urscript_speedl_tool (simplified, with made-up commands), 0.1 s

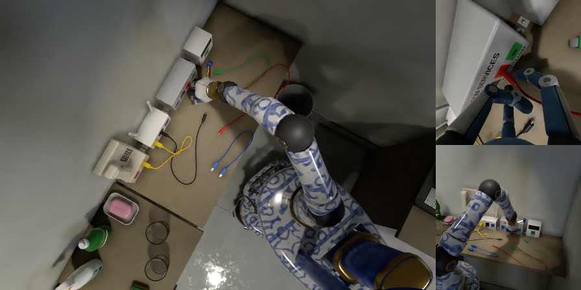R -104 1311 368, -53 80 29, 70 60 -38, 32, tips 0 29 102, 19 11 146, -18 11 146. Base. Camera 1360, -1 99 11, 100 1 0

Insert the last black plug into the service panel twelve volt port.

speedl(in_tool([0.000, 0.000, 0.000, 0.00, 0.00, 0.00]), a=5)
rq_move(204)
set_thumb([0.000, 0.000, 0.000])
set_index([0.000, 0.000, 0.000])
set_middle([0.008, -0.011, 0.001])
set_base([0.000, 0.000, 0.00])
